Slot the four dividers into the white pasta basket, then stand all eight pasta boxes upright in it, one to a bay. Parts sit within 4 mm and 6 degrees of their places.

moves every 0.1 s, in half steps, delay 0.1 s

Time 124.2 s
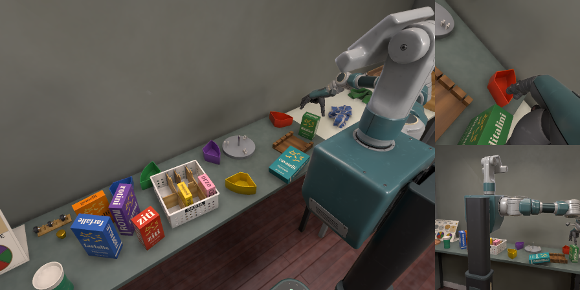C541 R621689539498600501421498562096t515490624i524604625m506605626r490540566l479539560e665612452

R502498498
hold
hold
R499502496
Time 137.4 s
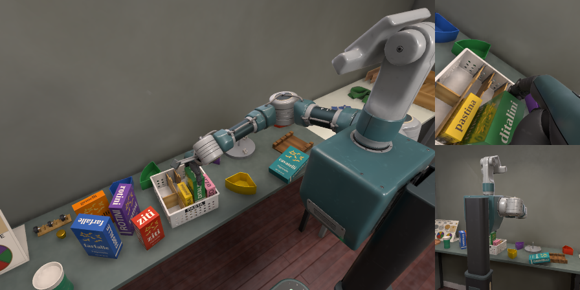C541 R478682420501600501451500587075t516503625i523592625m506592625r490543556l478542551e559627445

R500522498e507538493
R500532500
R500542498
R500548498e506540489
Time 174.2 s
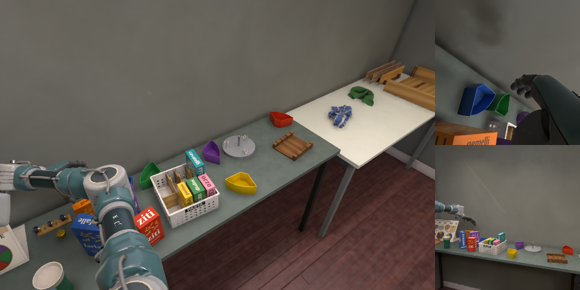C541 R377679404554583510479502598096t516480618i521613619m504614621r488615617l472612597e436626353

hold
hold
Ri500500501
Rt500501501i501499502m500499501r500493502l500499500
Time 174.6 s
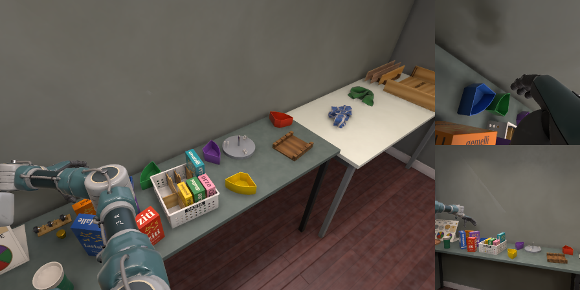C541 R377678404554583510479502598096t516480618i521613619m504614621r488615617l472612597e437626353

Rt500504503i502495503m501497502r500463501l501481509
Rt500507504i502493504m502494503r501433478l504449506
Rt500507503i502494503m502493503r502439453l507433478
Rr503469454l506451456
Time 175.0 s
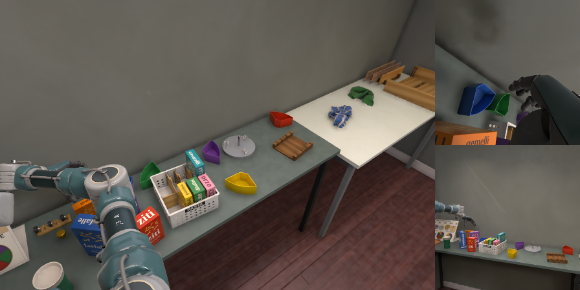C541 R377678404554583510479502598096t515483621i523610622m505611623r487572616l473587607e437626353

Rr501493473l503481462
Rl500499481
Rr500499496l500501494
Rr500500498
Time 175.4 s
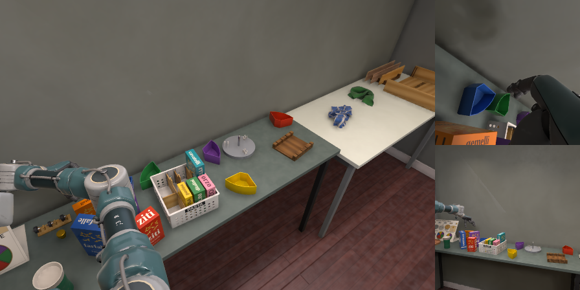C541 R377678404554583510479502598096t516488623i524606624m506606625r490540569l478539563e436626353

Rl501500499
Rr500500499
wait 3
R505498495498496502500t500501501i500498501m500498501
R513496494493490503500
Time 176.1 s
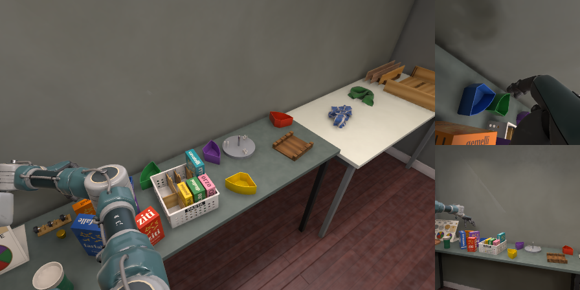C541 R377678403554584510479502598096t515488623i524606624m506606625r490540566l479539560e436626353

R524494491489480506500
R534494487484470510500
R545492480480460511500
R554490478478452513500
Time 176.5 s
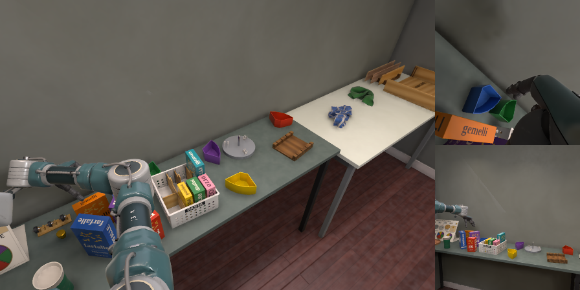C541 R384677401546588512458510590096t515489623i524604625m506604626r490540566l479539560e454626359

R558488476478446515500
R558488476480444515500e626498509
R558492476480442515500e622500498
R558494476482440513500e617500489
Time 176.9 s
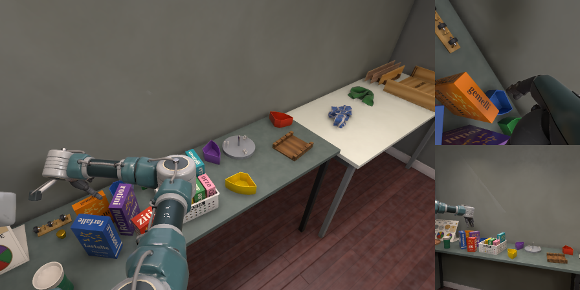C541 R394675397533593515428515568096t515489624i524604625m506604626r490540566l479539560e475626362

R558496476486440514500
R558496476488438514500
R558498476490438513500
R558500476492438513500
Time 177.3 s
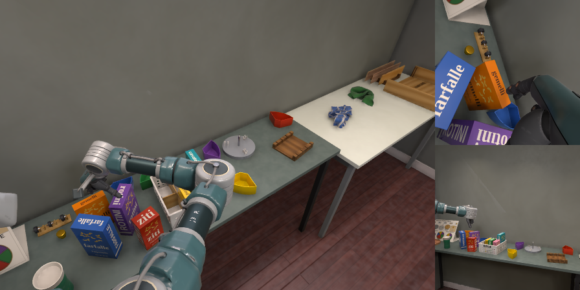C541 R406675393517597517405512527096t515489624i524604625m506604626r490540566l479539560e498626358

R558504478494438511500
R558508478498438512500
R558516478500438512500
R558524476502438510500
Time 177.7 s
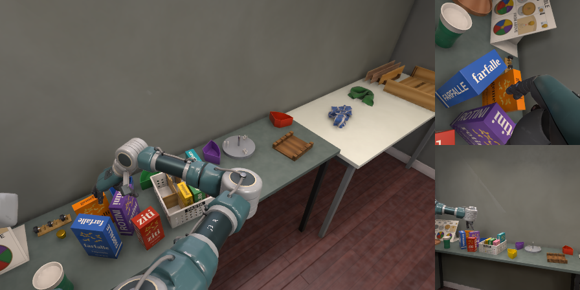C541 R418676388500598519402504482096t515489624i524604625m506604626r490540566l479539560e514628352

R558532478507438509500
R554534480509442509500
R545534482509450507500e521510481
R535530483507460505500
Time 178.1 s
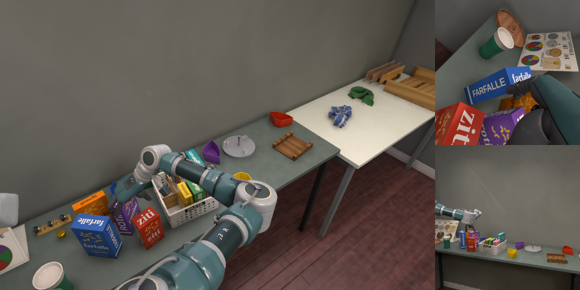C541 R430682384484597521418499443096t515489624i524604625m506604626r490540566l479539560e522632346

R524522487506472503500
R515514492504482503500
R507506497
hold
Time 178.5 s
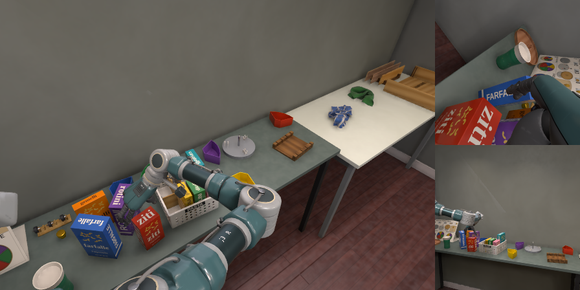C541 R435687383478595521430500428096t515489624i524604625m506604626r490540566l479539560e524634344

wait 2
R502502498
R504508499
R508518499
R508526501
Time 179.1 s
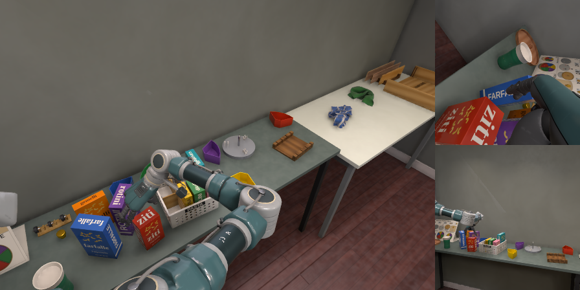C541 R435688383478595521430500429096t515489624i524604625m506604626r490540566l479539560e524634343

R506532501
R502534500502500498500
R500534498
R501530496
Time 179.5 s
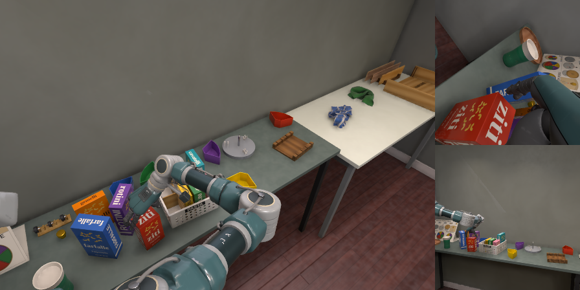C541 R437694384479595521430500429096t515489624i524604625m506604626r490540566l479539560e524636342

R499520496
R498512498
hold
hold
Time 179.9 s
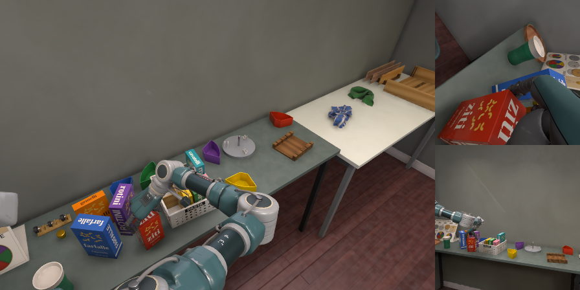C541 R437699384479595522430501429096t515489624i524604625m506604626r490540566l479539560e523638342

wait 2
Rt500502500i500498500m500498499
Rt500504501i500496501m500496500
Rt499506501i500499500m500496500
Rt499507501i500504499m500495500
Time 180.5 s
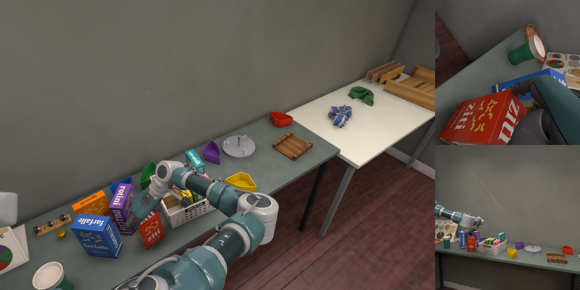C541 R437699384479595522430501429094t516491624i523600626m506602625r490540566l479539560e523638342

Rt500501500
Rm500495500
R498500498m500495500
Rm500495500
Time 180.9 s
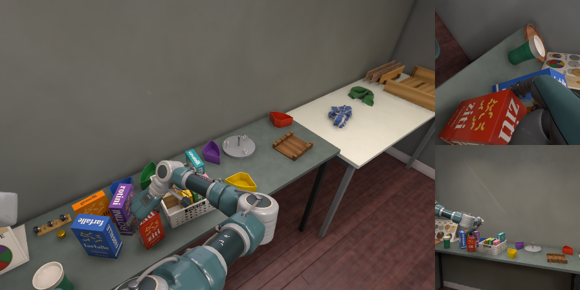C541 R437699384479595522430501429090t515495624i524603625m506597625r490540566l479539560e523638342

Rm500495500
Rt500504501i500499500m500498500
Rt500513502i500494502m500495500r500500498l500500498
Rt500522502i500491503m500492500r500500497
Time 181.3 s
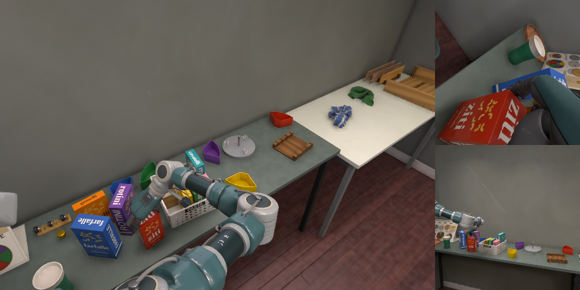C541 R437700384479595522430501429084t515498625i523601626m506592625r490540566l479539559e523639342

Rt500521501i500491502m500490499r500500497l501500497
R499494496i499491502m500488499r500500497
R499488496t501519501r500500497l501501497
R498482498r500500497
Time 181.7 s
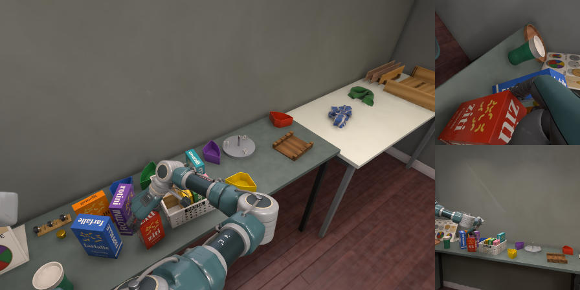C541 R437699384479595522430501429079t515500625i523598627m506590625r490540562l479539556e523638342

R498478498t501520501i500494501r500500497l500500498
R498478498r500501497l500500498
R498482498
Rm500491499r500501498l500501498
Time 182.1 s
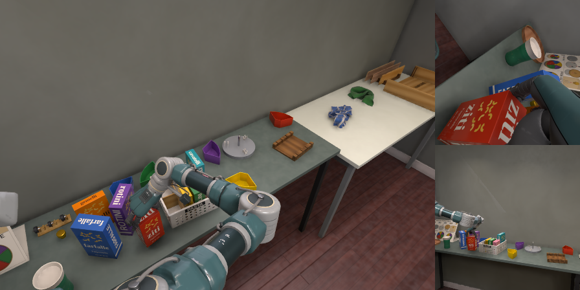C541 R437695384479595522430501429079t515500625i524598627m506590626r490540559l479540553e524637342

hold
hold
R498488498i499494501r500501499l500501499e504490503
R499474496
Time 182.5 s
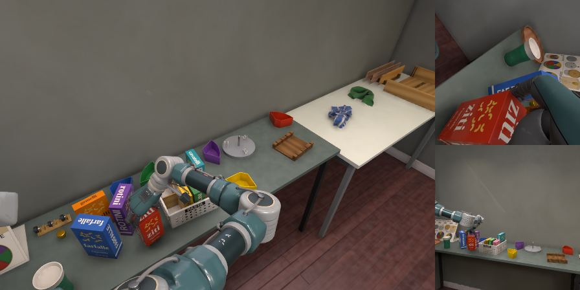C541 R437695384479595522430501429079t515500625i524598627m506590626r490541557l478541552e524637342

R500456498
R500442498500502500500r499501499
R502430500498508500500
R503426505496514499500
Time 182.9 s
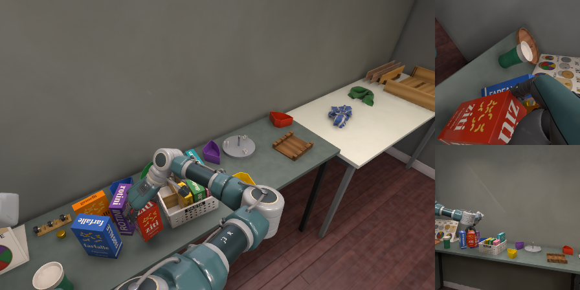C541 R437685384479595522429501429079t515500625i523598627m506590626r490542556l478542551e525633343

R506432511494526499500
R510446516492536499500
R513462518492544499500e520472491
R515472522492552497500e522476487
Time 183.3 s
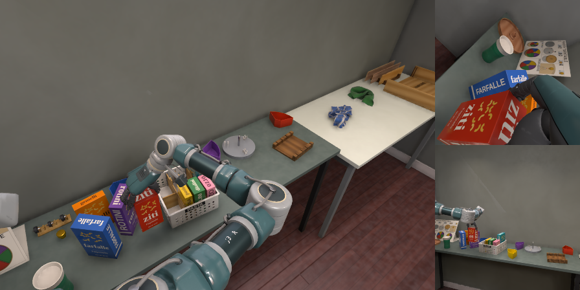C541 R440672387484596521416498446079t515500625i523598627m506590626r489542556l478542551e528628342

R517478525492556497500e520484485
R515482524492556497500e520484485
R517486525494558497500
R515486524496558497500
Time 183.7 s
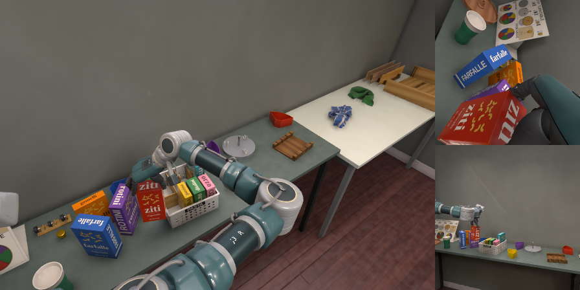C541 R444668392495598519401498484079t515500625i523598627m506590626r489542556l478542551e533624339

R517486525499558496500
R515488524501558496500
R515488524501558496500
R517488525503558496500
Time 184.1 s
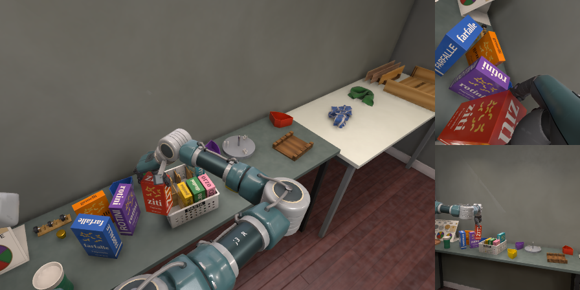C541 R448666398505598518404500527079t515500625i523598627m506590626r489542556l478542551e535621337

R517488525505558495500
R515488524505558495500
R513488524507556495500
R513490524509552495500
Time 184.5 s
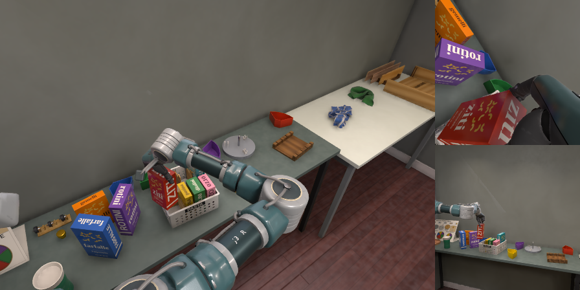C541 R452664404515597516423501564079t515500625i523598627m506590626r489542556l478542551e534620338

R511490520509546495500
R510492514507538497500
R507494509505526497500
R503496505503514496500e493496507
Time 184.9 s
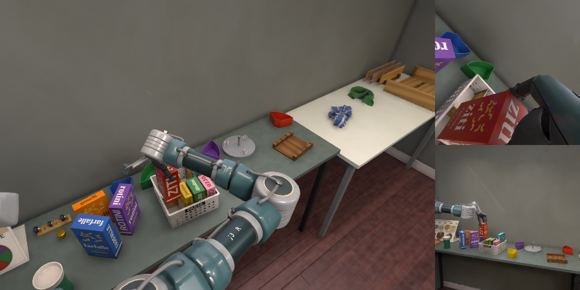C541 R455662409522596515447499585079t515500625i523598627m506590626r489542556l478542551e531621341

R500496500502506498500
hold
hold
hold
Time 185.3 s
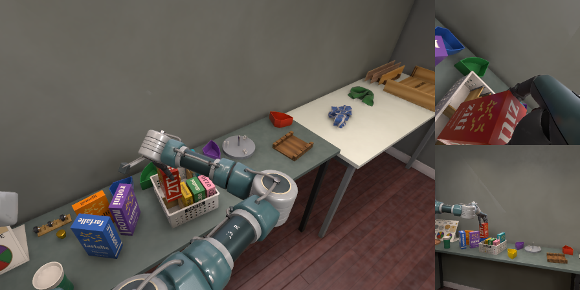C541 R456662409524596516451498587079t515500625i523598627m506590626r489542556l478542551e530620342

R498498498
hold
R499500496
hold
R497506495500500498500
R497514495
R497524495
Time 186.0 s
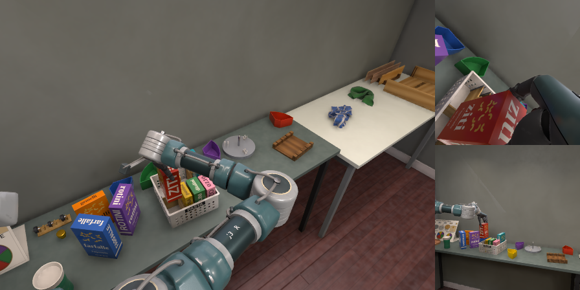C541 R456663409524596516450498587079t515500625i523598627m506590626r489542556l478542551e530621342

R499532496
R499538496
R499542496
R499536496
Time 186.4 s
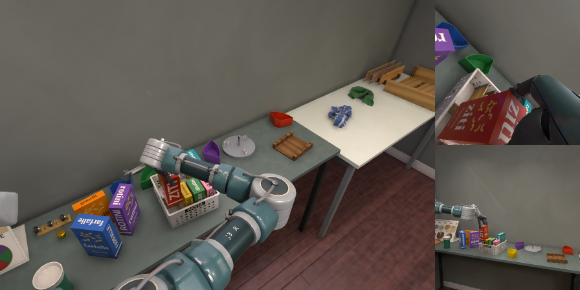C541 R455670409525596515451499587079t515500625i523598627m506590626r489542556l478542551e530623342

R498526498
R498512498
hold
hold
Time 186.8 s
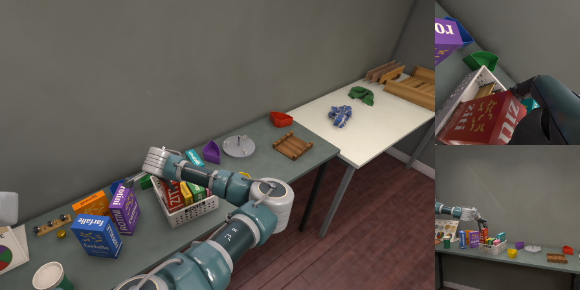C541 R455676409525596515450499587079t515500625i523598627m506590626r489542556l478542551e529626341

hold
R498500498
hold
R498502498
R499504496
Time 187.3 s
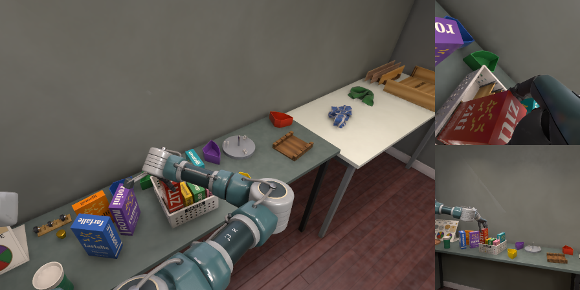C541 R455677409525596515451499587079t515500625i523598627m506590626r489542556l478542551e529626341

R499510496498500500500
R499512496
R498510498
R498506498
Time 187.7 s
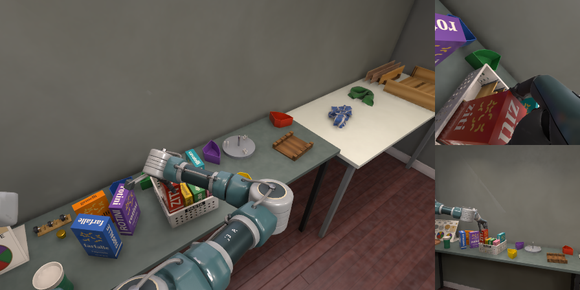C541 R455679409525596514451500587079t515500625i523598627m506590626r489542556l478542551e529627341

R498502498
hold
hold
R498504498
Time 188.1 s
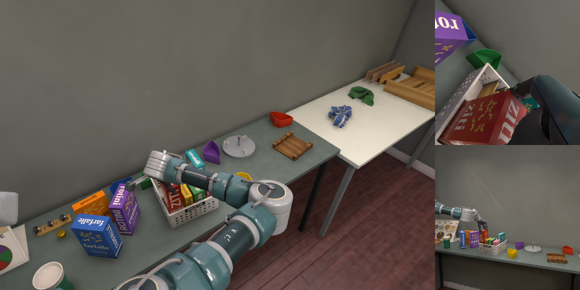C541 R455680409525596515451500587079t515500625i523598627m506590626r489542556l478542551e529627341

R498510498502500498500
R498522500t502520501i500495501r500501500e498502502
R498530500
R498540500
